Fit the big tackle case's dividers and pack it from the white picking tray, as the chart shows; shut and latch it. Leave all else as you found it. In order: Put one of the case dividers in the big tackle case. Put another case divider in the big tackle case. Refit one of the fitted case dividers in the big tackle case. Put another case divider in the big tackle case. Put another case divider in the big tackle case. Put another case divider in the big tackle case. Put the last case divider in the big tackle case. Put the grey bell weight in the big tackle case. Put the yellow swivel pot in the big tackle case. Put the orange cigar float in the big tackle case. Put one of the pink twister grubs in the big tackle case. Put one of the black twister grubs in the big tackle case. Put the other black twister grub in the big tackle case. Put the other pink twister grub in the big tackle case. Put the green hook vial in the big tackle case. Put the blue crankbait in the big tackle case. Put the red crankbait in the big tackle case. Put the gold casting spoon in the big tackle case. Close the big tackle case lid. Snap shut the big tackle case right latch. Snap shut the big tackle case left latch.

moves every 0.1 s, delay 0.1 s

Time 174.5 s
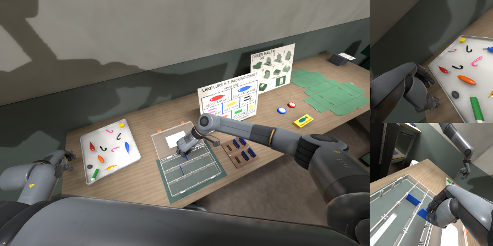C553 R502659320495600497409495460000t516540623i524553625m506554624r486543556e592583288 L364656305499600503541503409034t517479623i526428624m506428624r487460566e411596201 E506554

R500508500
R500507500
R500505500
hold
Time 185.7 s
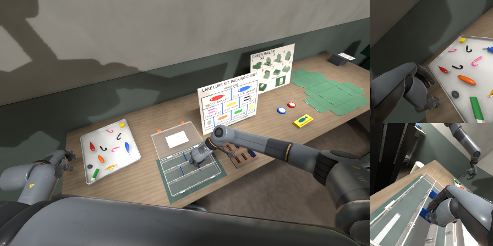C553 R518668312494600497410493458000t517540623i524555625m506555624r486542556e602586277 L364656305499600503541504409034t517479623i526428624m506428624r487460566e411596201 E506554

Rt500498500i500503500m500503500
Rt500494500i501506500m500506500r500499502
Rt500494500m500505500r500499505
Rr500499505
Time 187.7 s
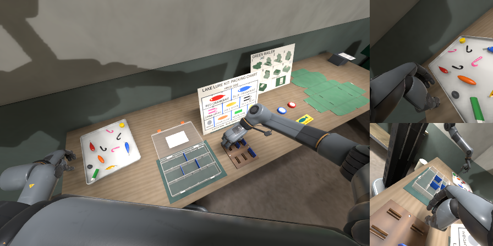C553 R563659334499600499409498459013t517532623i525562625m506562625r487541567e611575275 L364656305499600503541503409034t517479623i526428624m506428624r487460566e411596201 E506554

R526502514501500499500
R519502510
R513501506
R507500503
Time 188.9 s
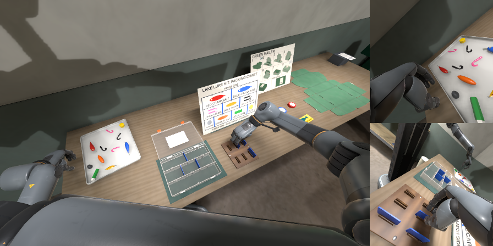C553 R576664341500600500409500459012t517532623i525561625m506561625r487541567e606577279 L364656305499600503541503409034t517479623i526428624m506428624r487460566e411596201 E506554

R500508500
hold
R500502499
hold
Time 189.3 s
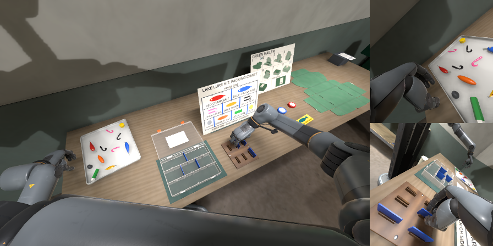C553 R576667341500600500409500459012t517532623i525561625m506561625r487541567e605579280 L364656305499600503541503409034t517479623i526428624m506428624r487460566e411596201 E506554

Rt500505500i500495500m500495500
hold
Ri499494500m500494500
Rt500504500i499494500m500494500
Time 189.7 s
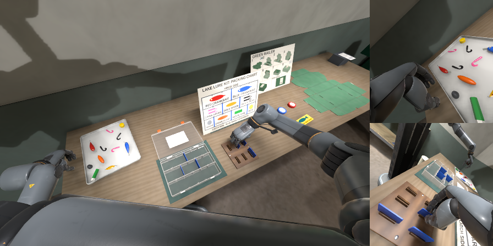C553 R576668341500600500409500459006t517535624i524558625m506557625r487541567e605579280 L364656305499600503541503409034t517479623i526428624m506428624r487460566e411596201 E506554

Rt500504500
Rt500502500
Rt500505498i500497498m500497498r500500499
Rt501511495i500494497m500495496r500500497
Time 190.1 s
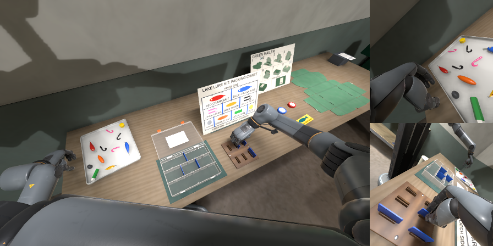C553 R576667341500600500409500459000t517537624i524553625m506553625r487541567e605579280 L364656305499600503541503409034t517479623i526428624m506428624r487460566e411596201 E506554

Rt502516494i499492497m500493496
Rr500500497
Rt502514495r500500497
Rr500500497
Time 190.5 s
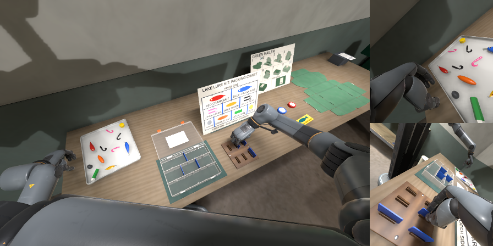C553 R576668341500600500409500459000t517539623i524553625m506552624r487541564e605579280 L364656305499600503541503409034t517479623i526428624m506428624r487460566e411596201 E506554

Rr500500497
hold
Rr500501497
R500496500
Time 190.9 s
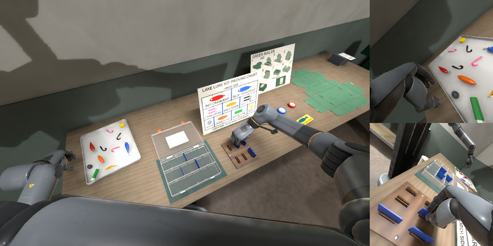C553 R576668341500600500409500459000t517539623i524553625m506552624r487541560e605579280 L364656305499600503541503409034t517479623i526428624m506428624r487460566e411596201 E506554

R500490500
R497481498r500501498
R492473494
R482472487
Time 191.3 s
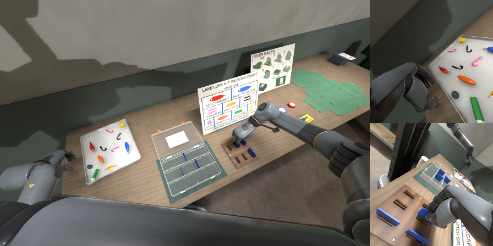C553 R575662340500600500409500459000t517539623i524553625m506552624r487542557e607577278 L364656305499600503541503409034t517479623i526428624m506428624r487460566e411596201 E506554

R470476479
R460483472499500501500
R455487469499499502500
R455490468499499502500
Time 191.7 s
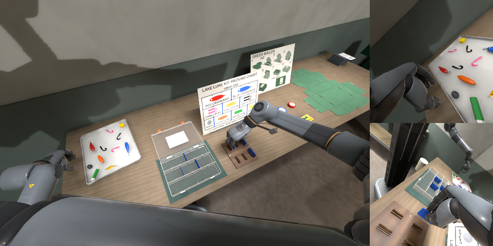C553 R562653331500600500409500459000t517539623i524553625m506552624r486542556e614571273 L364656305499600503541503409034t517479623i526428624m506428624r487460566e411596201 E506554

R455493468499499502500
R455496469499499502500
R454498468499499502500
R453499468499499502500
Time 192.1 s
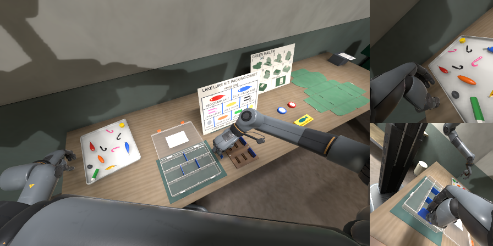C553 R542650317498600499410498457000t517539623i524553625m506552624r486542556e616571271 L364656305498600503541503409034t517479623i526428624m506428624r487460566e411596201 E506554

R454500469499499502500
R454499469499500502500
R454499468499500502500
R454500468499499502500
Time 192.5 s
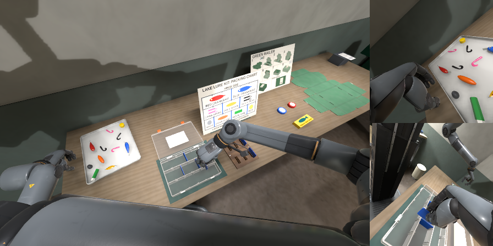C553 R522650303496600498410496457000t517539623i524553625m506552624r486542556e613575273 L364656305498600503541503409034t517479623i526428624m506428624r487460566e411596201 E506554

R455500469
R457500470499499501500
R461500473e481509515
R468503478e482509512
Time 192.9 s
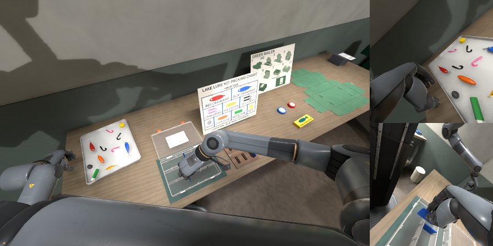C553 R503651290495600496411494455000t517539623i524553625m506552624r486542556e605580278 L364656305498600503541503409034t517479623i526428624m506428624r487460566e411596201 E506554

R476508483500500501500e485510508
R486511489
R494511495
R499510499
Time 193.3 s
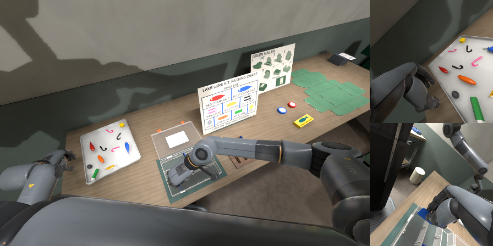C553 R494654284494600496411493455000t517539623i524553625m506552624r486542556e599584282 L364655305499600503541503409034t517479623i526428624m506428624r487460566e411596201 E506554

R501508501
R500505500
hold
hold
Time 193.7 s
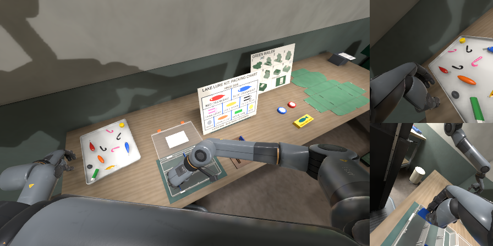C553 R494657284494600496411493455000t517539623i524553625m506552624r486542556e598585282 L364655305499600503541503409034t517479623i526428624m506428624r487460566e411596201 E506554

hold
R500504501499500501500
R500508501498499501500
R500509500498499501500
R500509500
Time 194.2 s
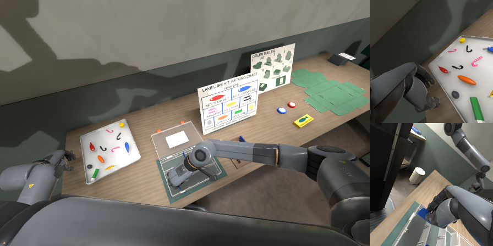C553 R494658284493600495411492455000t517539623i524553625m506552624r486542556e597587281 L364655305499600503541503409034t517479623i526428624m506428624r487460566e411596201 E506554

R500509500
R500508500
Ri499491496m500495497
hold
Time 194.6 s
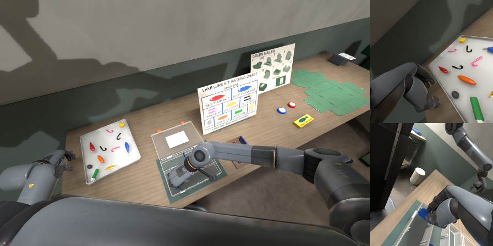C553 R494662284493600494411491455000t517539623i524553625m506552624r486542556e596589280 L364655305499600503541503409034t517479623i526428624m506428624r487460566e411596201 E506554

R500500500
hold
R500501500
R500505500
R501509500
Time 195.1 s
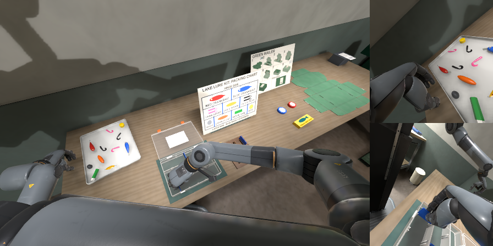C553 R494663284493600494411491455000t517539623i524552625m506552624r486542556e596589280 L364655305499600503541503409034t517479623i526428624m506428624r487460566e411596201 E506554

R501512500
R500512500
R500510500
R500506500t502510496i500494497m500496498
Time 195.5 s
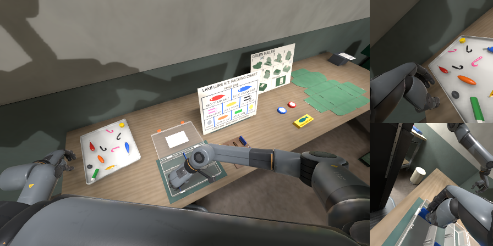C553 R494667284493600494411491455000t517539623i524553625m506552624r486542556e595591279 L364655305499600503541503409034t517479623i526428624m506428624r487460566e411596201 E506554

Rt500504499i500498499m500499499
R501501500t500499500i500501500m500501500
Rt500499500i500501500m500501500
Rt500498500i500502500m500502500
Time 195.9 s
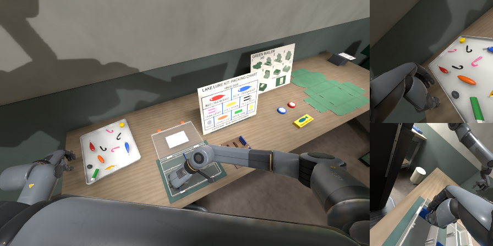C553 R494669284493600494411491455000t517538623i524554625m506553624r486542556e595592278 L364655305498600503541503409034t517479623i526428624m506428624r487460566e411596201 E506554

Rt500498500i500502500m500503500
Rt500494500i501507500m500507500r500499502
Ri501507500m500507500r500499505
Rt500497500r500499505
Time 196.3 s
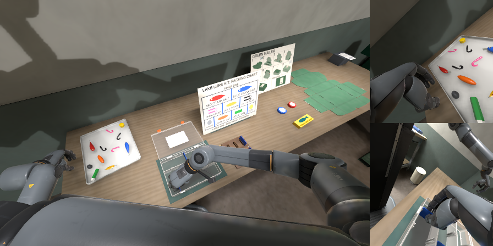C553 R494669284493600494411491455005t517535623i524557625m506557624r487542557e595592278 L364655305499600503541503409034t517479623i526428624m506428624r487460566e411596201 E506554

R500498500r500499506
R500492500r500499505
R501484501r500499504
R505476502
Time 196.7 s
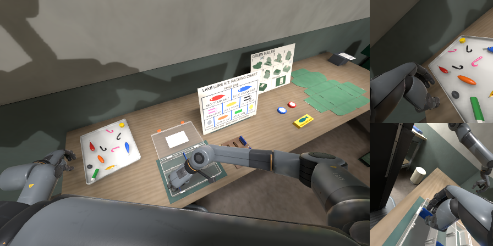C553 R494667284493600494411491455014t517532623i525562625m506562624r487540564e595591279 L364655305499600503541503409034t517479623i526428624m506428624r487460566e411596201 E506554

R512474504500501499500r500500501
R525478510r500500501
R537486516501500499500
R546494519501500499500
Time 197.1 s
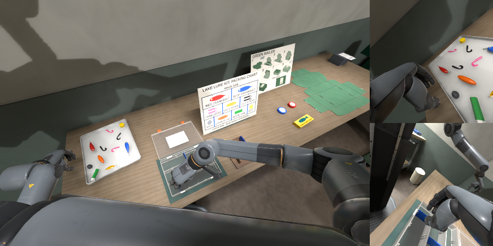C553 R500657287494600495411492455014t517532623i525562625m506562624r487540566e602584279 L364656305499600503541503409034t517479623i526428624m506428624r487460566e411596201 E506554

R548501520500501499500
R549503521500501499500
R548503521
R548503521501501498500
